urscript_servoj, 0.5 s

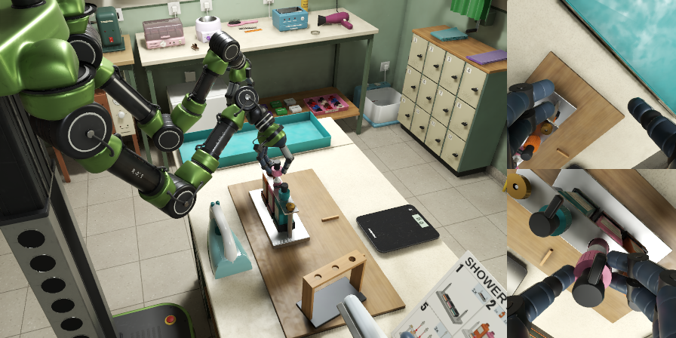R joints -33 27 98 -50 -104 -123, 584 -23 216, 11 -11 -99, -69 71 -16, 27, tips 0 -22 145, 12 22 146, -12 22 147. L joints 2 26 121 -24 -111 -159, 555 278 303, 0 0 -100, 79 62 0, 69, tips 0 44 146, 12 -43 147, -12 -43 147. Torso joints 702. Base. Camera 236 -1040 1006, 21 78 -59, 96 -28 -3
servoj([-0.5696, 0.4633, 1.7018, -0.8719, -1.8111, -2.1464]) # right
rq_move(200) # right
set_thumb([0.000, -0.022, 0.145]) # right
set_index([0.012, 0.022, 0.146]) # right
set_middle([-0.012, 0.022, 0.147]) # right
servoj([0.0318, 0.4471, 2.1149, -0.4185, -1.9314, -2.7811]) # left
rq_move(114) # left
set_thumb([0.000, 0.044, 0.146]) # left
set_index([0.012, -0.043, 0.147]) # left
set_middle([-0.012, -0.043, 0.147]) # left
set_torso([0.702])
set_base([0.000, 0.000, 0.0000])

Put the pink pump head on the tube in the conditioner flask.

servoj([-0.5675, 0.4543, 1.6994, -0.8646, -1.7971, -2.1407]) # right
rq_move(230) # right
set_thumb([0.000, -0.017, 0.144]) # right
set_index([0.012, 0.019, 0.146]) # right
set_middle([-0.012, 0.018, 0.146]) # right
servoj([0.0317, 0.4473, 2.1140, -0.4185, -1.9309, -2.7809]) # left
rq_move(113) # left
set_middle([-0.012, -0.042, 0.146]) # left
set_base([0.000, 0.000, 0.0002])
